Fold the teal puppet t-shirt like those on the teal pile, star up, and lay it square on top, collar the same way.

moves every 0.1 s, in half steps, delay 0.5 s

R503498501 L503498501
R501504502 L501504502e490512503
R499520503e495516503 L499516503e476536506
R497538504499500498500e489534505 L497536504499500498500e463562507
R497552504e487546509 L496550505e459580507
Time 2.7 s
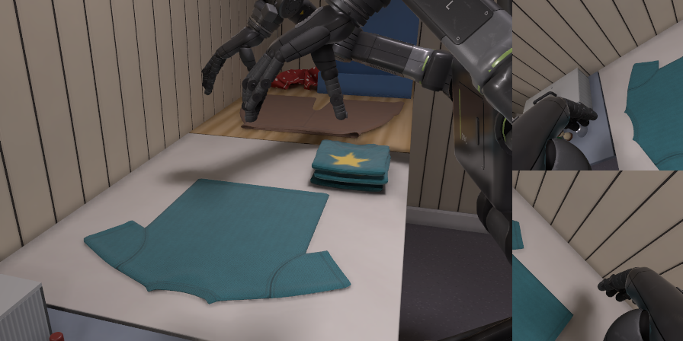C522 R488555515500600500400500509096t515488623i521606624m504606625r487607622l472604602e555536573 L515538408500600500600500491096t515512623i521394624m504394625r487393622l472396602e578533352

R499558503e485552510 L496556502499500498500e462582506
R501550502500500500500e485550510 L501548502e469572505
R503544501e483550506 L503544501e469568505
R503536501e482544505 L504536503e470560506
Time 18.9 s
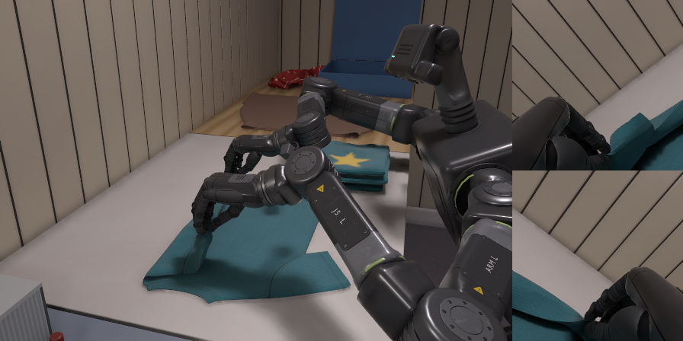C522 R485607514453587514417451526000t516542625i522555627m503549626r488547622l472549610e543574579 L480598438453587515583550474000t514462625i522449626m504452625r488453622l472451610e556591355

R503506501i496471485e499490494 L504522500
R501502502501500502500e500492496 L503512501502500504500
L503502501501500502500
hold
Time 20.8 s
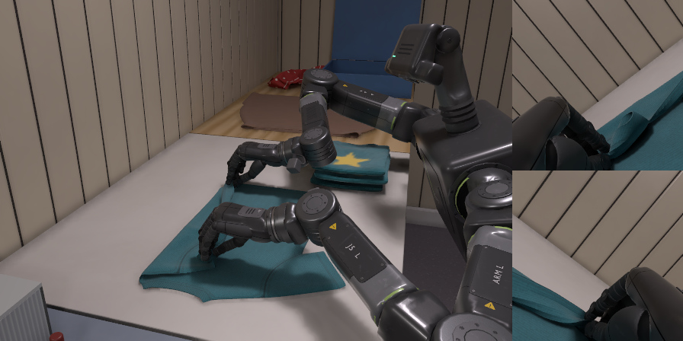C522 R486610513445582516421443524000t516542625i522555627m503549626r488547622l472549610e543569577 L481610438445582517578557476000t514462625i522449626m504452625r488453622l472451610e561597353

R501496502 L501494502
R501492502e502484495 L501488502
R501490502e504476494 L496484502
R503490501e504478494 L495484503
R503492501e503486496 L491486505
R503494501 L489492505
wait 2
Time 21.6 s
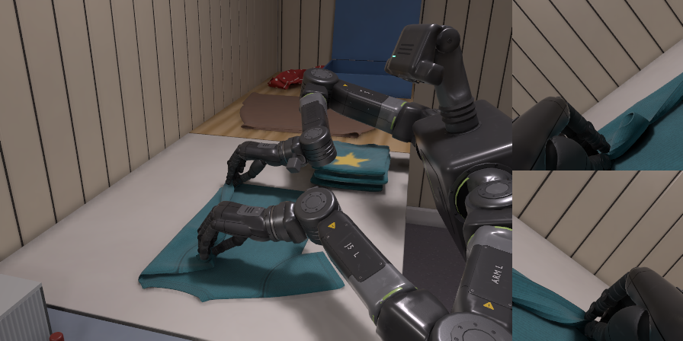C522 R486609513445582517421443524000t516542625i522555627m503549626r488547622l472549610e543568577 L480609438445582517578557476000t514462625i522449626m504452625r488453622l472451610e560597353

hold
hold
hold
Lt507455472
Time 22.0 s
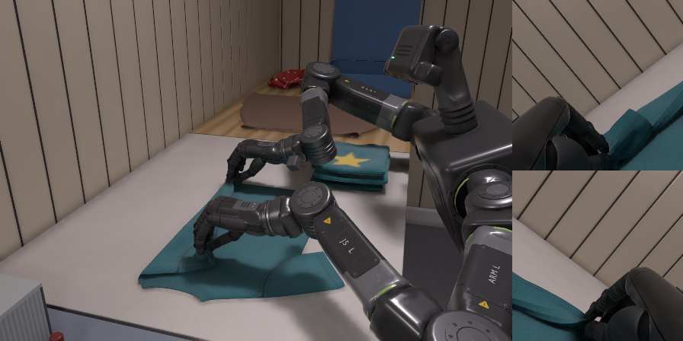C522 R486608513445582516421443524000t516542625i522555627m503549626r488547622l472549610e543564576 L478607438445582517578557476000t514462625i522449626m504452625r488453622l472451610e559596354

Rt505538477i497476488m502490493r500503500l499503500 L501496502t506461478i497523488m501509494r500497500l500497500
Rt502515492i498495497m501505498r500508500l497511501 Lt503484492i499505496m500495498r499488501l498489501
R503496501t500487499i499514500m501519500r499518501l499521501 L501494502t501510499i499484499m499484500r499480501l499478500
R503494501t500477501i500514499m501522501r499520500l501522500 L503494501t500519500i499481500m499481500r500480500l501477500
R504492503t499472501i500517498m502520500r501513500l502514499 L505494502t500523501i499479499m499482500r501488499l502485499
R505494502t499485501i500509499m501509500r501510499l502507499 L507494501t500514501i500489500m499489500r501491499l502493499
R511494499t500496500i500504500l501503499 L511492499t500504500i500497500
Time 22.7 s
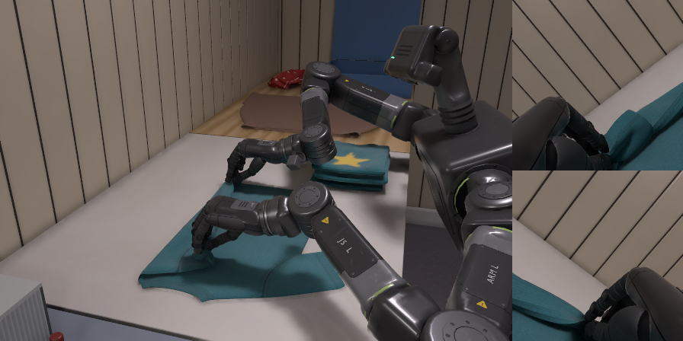C522 R486608513445582516421443524000t515543624i522556627m502549625r488549622l472550610e543564576 L478607438445582517578557476000t515461625i522448626m506451625r488452622l472449610e558596354

R514492497m500499500e502484490 L514492497l500499500
R520492494i500499500e504472489 L519490497
R524490494t500501500e503474485 L524490494t500499500
R529490494498500496500e505470488 L528488493498500496500
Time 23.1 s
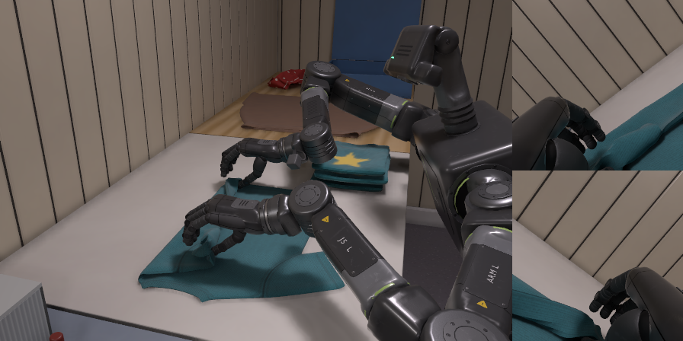C522 R486607513445582516422443524037t515521624i521572625m504573625r487568622l472573610e544564576 L478606438445582517578557476035t515479624i521428625m504430625r487431622l472426610e558596354

R532482493496500493500e512458489 L531482491496500493500e511490495
R536478491495500487500e514464493 L534476492495500487500e506480495
R536472491495500482500 L536472491495500482500
R532462493494500480500 L534462492494500480500
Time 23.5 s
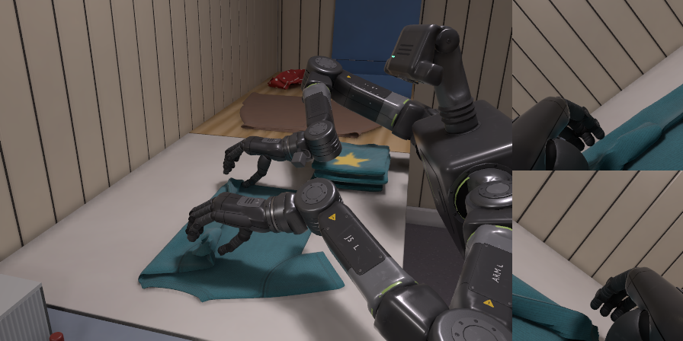C522 R489606512445582516422443524039t515520624i521573625m504573625r488573621l473575609e544561575 L481605438445582517578557476039t515480624i521427626m504427625r488426622l472424609e560595353

R531460495493500477500 L533460494493500477500
R529456494493500477500 L529454494493500477500
R526452494493500477500 L527452495493500477500
R521456494494500479500 L522456495494500479500
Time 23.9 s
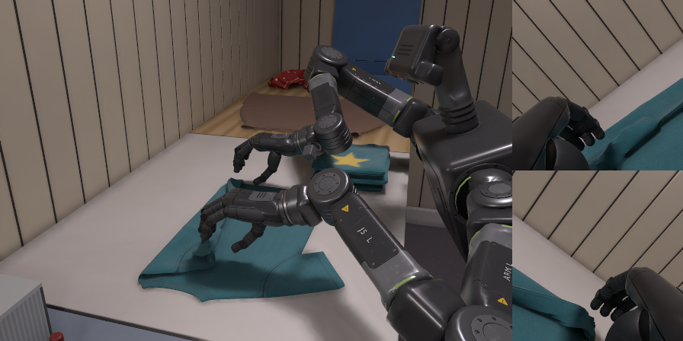C522 R496603510450586515418448525038t515520624i521573625m504573625r488573621l473575609e546554573 L487602435450586515582552475038t515480624i521427626m504427625r488426622l472424609e563593351

R516460496494500480500 L515462499493500481500
R509476500 L509474500495500487500
R505488502
R503498501500500500500
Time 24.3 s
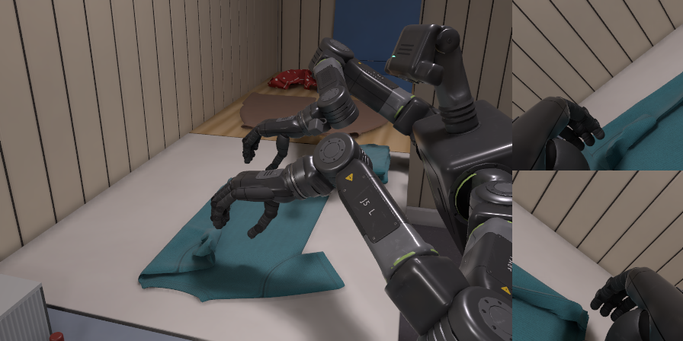C522 R502595509465593510411463527038t515520624i521573625m504573625r488573621l473575609e550549575 L494594433464593511589537473038t515479624i521427626m504427625r488426622l472424609e561587352

hold
hold
hold
hold
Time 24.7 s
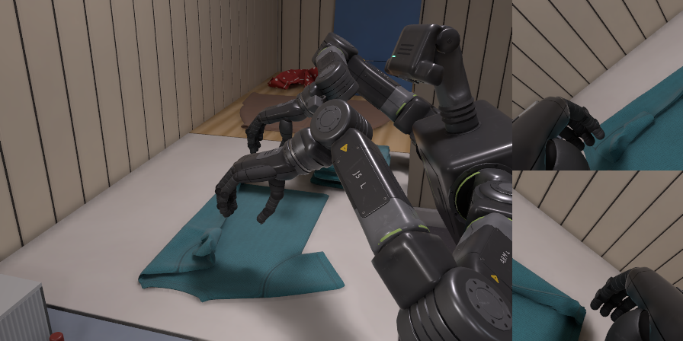C522 R505589508475597507408474528038t515520624i521573625m504573625r488573621l473575609e552546575 L497588433475597508592526472038t515479624i521427626m504427625r488426622l472424609e556583355

R502498504 L501498502
hold
R502498504
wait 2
R501500502 L501500502
Le505494497
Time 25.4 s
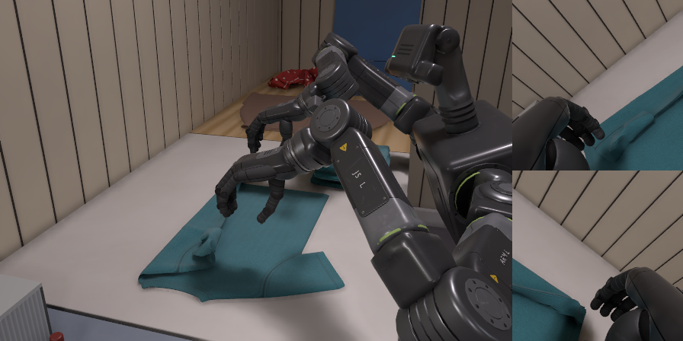C522 R505589508475597507408474528038t515520624i521573625m504573625r488573621l473575609e552546575 L497588433475597508592526472038t515479624i521427626m504427625r488426622l472424609e556583355

R501500502e502492499 L501500502e510488497
Re504484498 Le513482498
R504502503499500498500e504482498 L504500503e514482497
Re504480498 Le519476497
R501502502e504476495 L501502502e521472496
Re506474495 Le522468495
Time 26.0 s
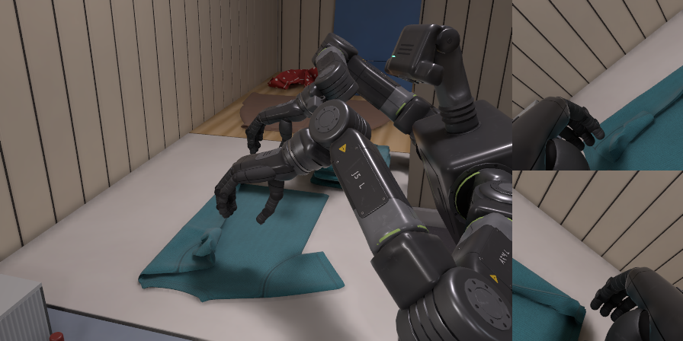C522 R505590508475597507408474528038t515520624i521573625m504573625r488573621l473575609e553546576 L497589433476597507592526471038t515479624i521427626m504427625r488426622l472424609e556582355

Re505474493 Le522468495
Re505472493 Le521464498
Re505470493 Le521464498
Re505472493 L503498501e520464499
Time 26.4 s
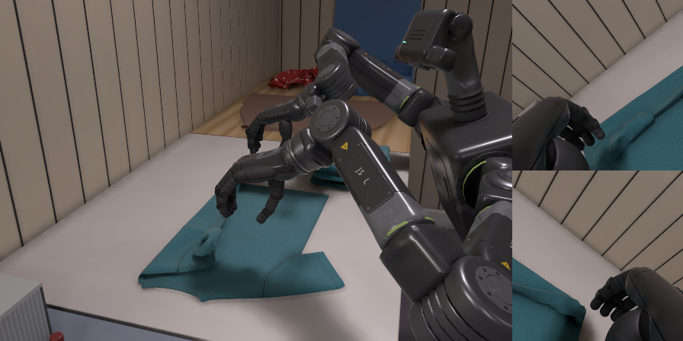C522 R505590508476597507408475528038t515520624i521573625m504573625r488573621l473575609e554542575 L497589433475597507592526471038t515479624i521427626m504427625r488426622l472424609e559578354

Re505474493 Le518466500
Re505474493 Le516466501
R503498501e504474491 Le514468502
Re504476491 Le514468502
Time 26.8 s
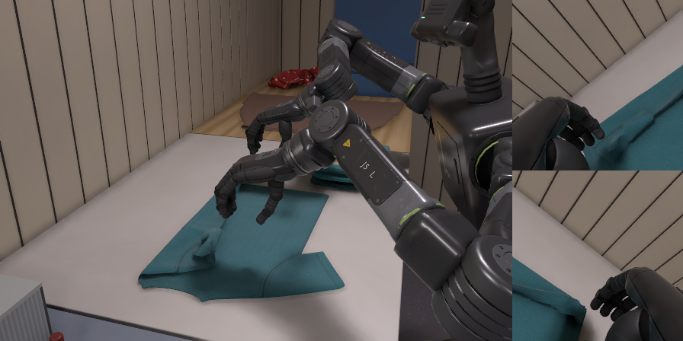C522 R505590508476597507408475528038t515520624i521573625m504573625r488573621l473575609e555536574 L497589433475597508592526471038t515479624i521427626m504427625r488426622l472424609e564571353

R503496501e504476491 L503496501e514468502
Re504476491 Le513466503
Re504476491 Le511468504
R504498503e504482494 Le508476503
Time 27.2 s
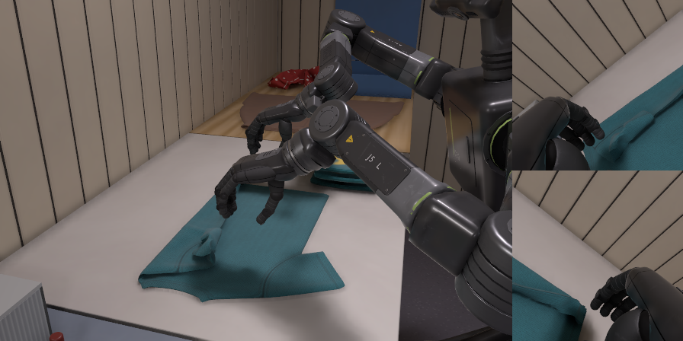C522 R505590508476597507408475528038t515520624i521573625m504573625r488573621l473575609e556530573 L497589433475597507592526471038t515479624i521427626m504427625r488426622l472424609e568564353

Re502488495 L502496504e505482502
L504496503e503490501
R501496502 Le501492502
R501496502501500502500
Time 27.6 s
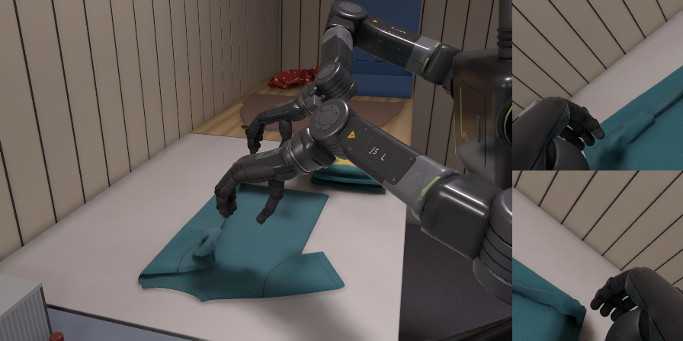C522 R505589508476597507408475528038t515520624i521573625m504573625r488573621l473575609e557525571 L497588433475597508592526471038t515479624i521427626m504427625r488426622l472424609e571557354

hold
hold
hold
R487494505497500495500t500497500i500503500m500503500r500503500l500503500 L486496512498500496500t500503500i500497500m500497500r500497500l500497500
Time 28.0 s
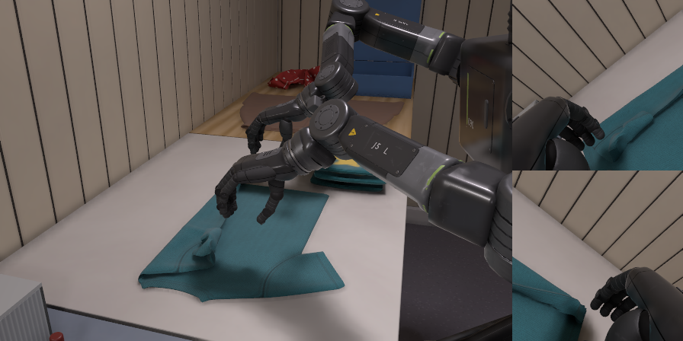C522 R505590508476597507408475528038t515520624i521573625m504573625r488573621l473575609e558522570 L497589433475597508592526471038t515479624i521427626m504427625r488426622l472424609e572553354

R469496509495500489500t500492500i500508500m500508500r500509500l500506500 L469496523495500491500t500509500i500491500m500491500r500491500l500491500
R453498513495500485500t500486500i500513500m500514500r500514500l500514500 L454498533495500485500t500514500i500486500m500486500r500486500l500486499
R449502515495500482500t500485500i500514500m500514500r500515500l500514499 L450500534494500480500t500515500i500486500m500486500r500486500l501489499
R448500513494500479500i500510500m500510500 L448500535494500479500
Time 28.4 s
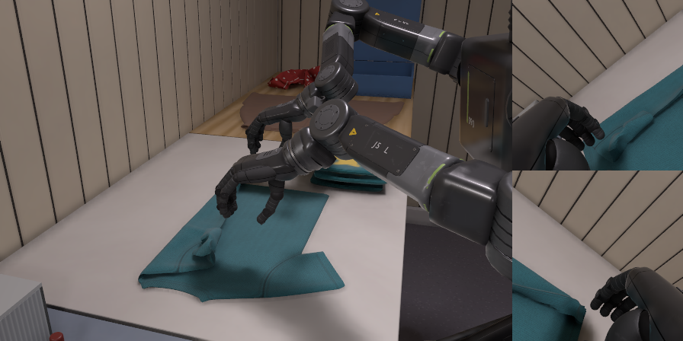C522 R505590508475597508408474528038t515520624i521573625m504573625r488573621l473575609e558522570 L497589433476597508592526471038t515479624i521427626m504427625r488426622l472424609e572553354

R452502511491500478500l500503499 L450502534494500479500
R454506510492500475500r500501500 L454506533493500477500l499498499
R458510510492500475500 L456512529492500475500l499498499
R466512508492500475500 L465514524490500476500
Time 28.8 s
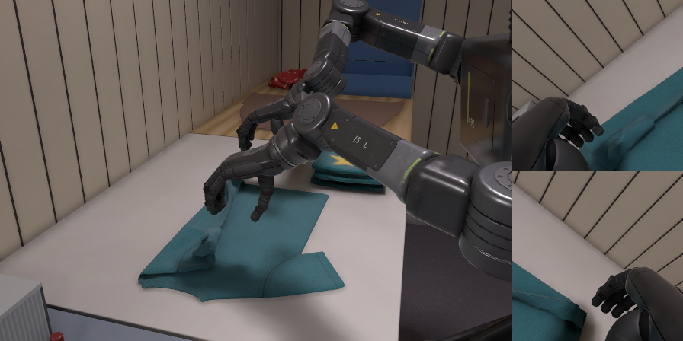C522 R500590509482598505406481529053t515513625i521581625m504581625r488582622l472583610e558523571 L492589436481598505594519471054t515487624i521418626m504418625r488418622l472415609e565553359

R474516506492500475500 L474518520492500475500l500499500
R484518504492500479500 L484518513494500479500
R493522504495500485500 L492522506495500485500
R500532500498500492500 L499532503495500491500
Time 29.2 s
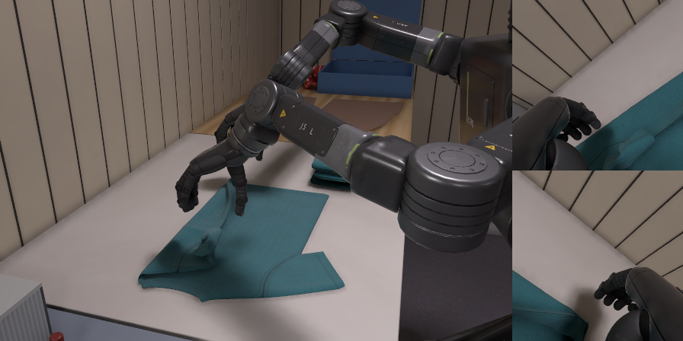C522 R490591511498600500404498529073t515503624i521591626m504591625r488591622l472592608e557525569 L482590443498600501595502470073t515497624i521410626m503409625r488409622l473409608e553551372

R504544500 L504544500e498514505
R506548499500500500500 L505548497
R509542500 L506540499
R506524499 L506524499
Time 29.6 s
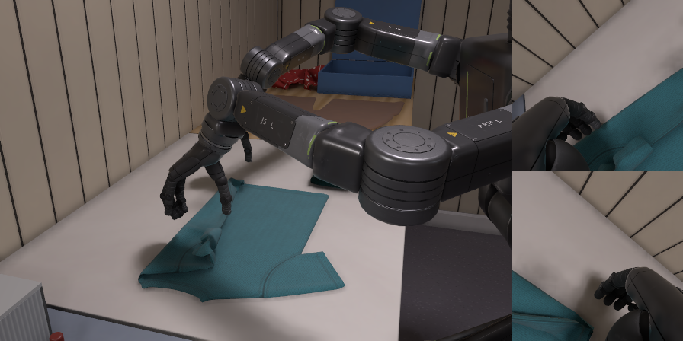C522 R484595512516599495406517529073t515503624i521591626m504591625r488591622l472592608e554529566 L476595447516599495594484471073t515498624i521410626m503409625r488409622l472407608e545551384

hold
hold
R503496501
hold
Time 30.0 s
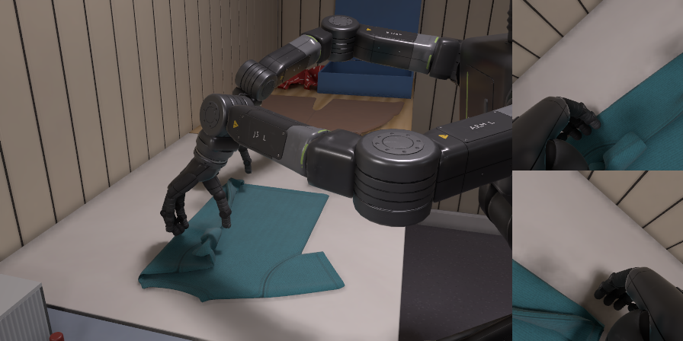C522 R484603512520598494407521529073t515503624i521591626m504591625r488591622l472592608e552534564 L476603447520598493593479471073t515498624i521410626m503409625r488409622l472407608e544553386

R505498502 L504500500
R510502502 L507504496
R518504500 L516504492
R525502496 L526502489
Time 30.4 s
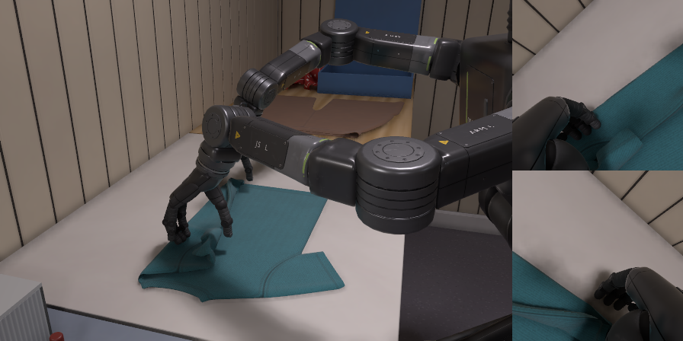C522 R485607512520598494406521529073t515503624i521591626m504591625r488591622l472592608e552536565 L477606446520598493593479471073t515498624i521410626m503409625r488409622l472407608e545555385

R529498494 L534500487
R528498493 L536498486
R528500493 L536498486
R528500493e505490504 L537498488
R529498494 L537500488
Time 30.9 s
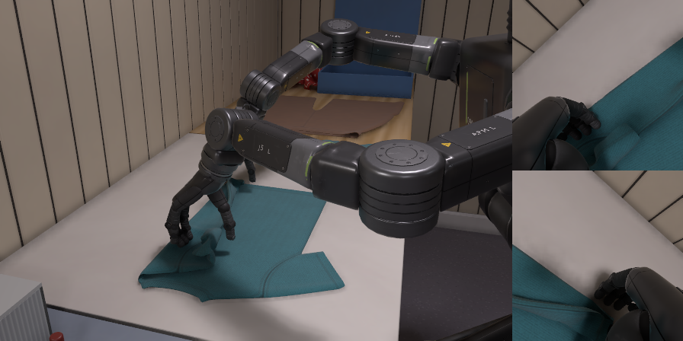C522 R487608512520598494406521529073t515503624i521591626m504591625r488591622l472592608e553536566 L479607445520598493593479471073t515498624i521410626m503409625r488409622l472407608e546555384

R528498493 L537500488
R529500494 L537500488
R528498493 L536498486
R526498494 L534498487
